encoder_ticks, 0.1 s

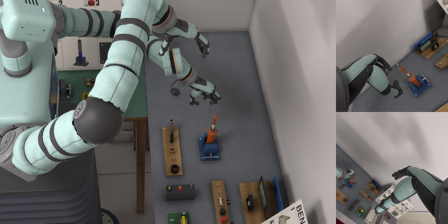R joints 139 53 -85 95 -108 105 -141, 405 -13 639, 0 0 -100, 100 0 0, 81, tips 13 -10 103, 18 89 104, 3 90 105. L joints 45 40 -43 107 57 -92 88, 518 142 226, 7 -14 -99, -100 1 -7, 20, tips 14 -15 91, 14 -60 92, 6 -37 58. Torso joints 365. Base. Camera 260 -884 1561, 8 60 -80, 100 -8 4
3626,2646,1079,3129,818,3243,447,81,13,-10,103,18,89,104,3,90,105,2555,2505,1557,3269,2691,996,3049,20,14,-15,91,14,-60,92,6,-37,58,365,0,0,2048

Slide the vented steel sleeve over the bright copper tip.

3626,2646,1079,3129,817,3243,447,81,13,-10,103,18,89,104,3,90,105,2469,2565,1570,3372,2676,1005,3070,24,13,-15,90,13,-65,92,6,-36,61,365,0,0,2048
